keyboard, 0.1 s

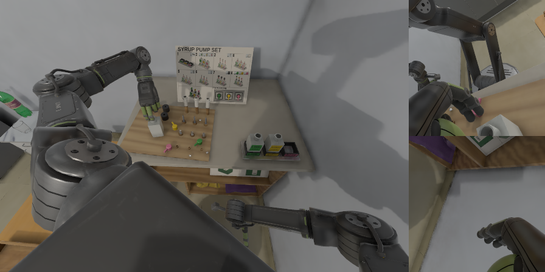R 197 737 51, 23 75 -62, 59 40 70, 96, tips 15 -12 123, 21 106 124, 4 106 125, -13 107 122, -28 104 102. L -240 478 482, 0 100 0, -23 0 97, 46, tips 15 -16 124, 24 -78 125, 6 -77 125, -10 -40 66, -21 -39 59. Base. Head 37 53. Camera 1423, 0 80 60, 100 0 0

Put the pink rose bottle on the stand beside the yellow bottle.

L> d1 f5 s2 x6 thumb 0 -5 0 index 1 5 0 middle 0 5 0
